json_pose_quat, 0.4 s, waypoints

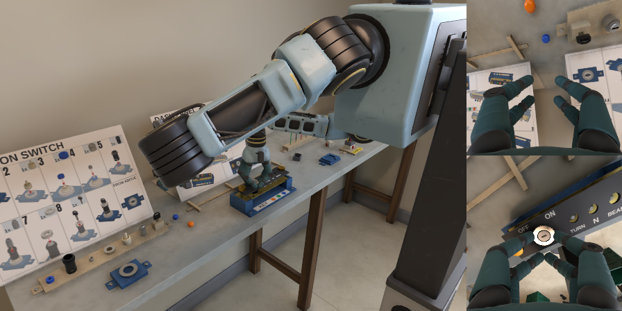R 414 9 903, -6 3 -100, -48 -88 0, 25, tips 18 -21 131, 19 21 131, -19 8 126, -19 -8 127. L 541 240 951, 52 -14 -84, 26 96 0, 31, tips 18 24 131, 19 -24 131, -19 -24 131, -19 24 131. Base. Camera -204 710 1454, 65 -63 -44, -69 -72 1
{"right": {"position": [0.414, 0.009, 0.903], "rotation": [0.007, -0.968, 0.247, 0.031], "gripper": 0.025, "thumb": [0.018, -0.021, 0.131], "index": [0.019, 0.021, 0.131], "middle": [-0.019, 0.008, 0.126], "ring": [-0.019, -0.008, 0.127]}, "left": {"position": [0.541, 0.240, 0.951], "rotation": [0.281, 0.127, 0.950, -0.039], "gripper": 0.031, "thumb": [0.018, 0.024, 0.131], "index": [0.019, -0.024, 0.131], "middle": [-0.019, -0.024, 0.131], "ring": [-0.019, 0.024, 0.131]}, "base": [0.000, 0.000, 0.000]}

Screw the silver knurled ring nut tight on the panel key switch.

{"right": {"position": [0.414, 0.008, 0.904], "rotation": [0.006, -0.970, 0.242, 0.031], "gripper": 0.030, "thumb": [0.018, -0.024, 0.131], "index": [0.019, 0.024, 0.131], "middle": [-0.019, 0.011, 0.126], "ring": [-0.019, -0.011, 0.127]}, "left": {"rotation": [0.281, 0.127, 0.950, -0.038], "thumb": [0.018, 0.023, 0.131], "middle": [-0.019, -0.023, 0.131]}}
